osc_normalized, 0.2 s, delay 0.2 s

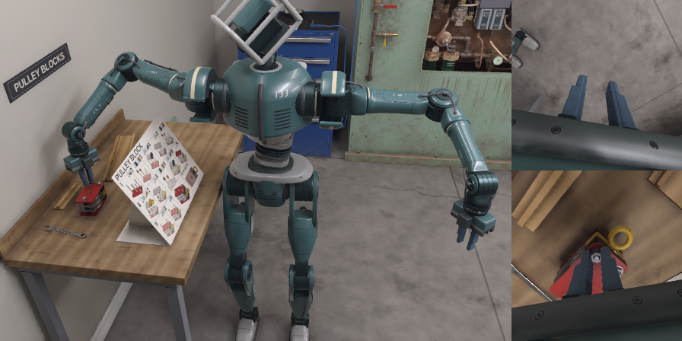R 134 -657 87, 0 0 -100, -88 48 0, 12. L 309 622 101, 0 0 -100, 80 60 0, 26. Base. Camera 1389 223 1042, -81 -16 -56, -17 98 -4

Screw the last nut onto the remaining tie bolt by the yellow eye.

[-0.005, -0.003, 0.000, 0.001, 0.000, -0.270, 0.83, 0.000, 0.000, 0.000, 0.000, 0.000, 0.000, 0.52, 0.000, 0.000, 0.000]
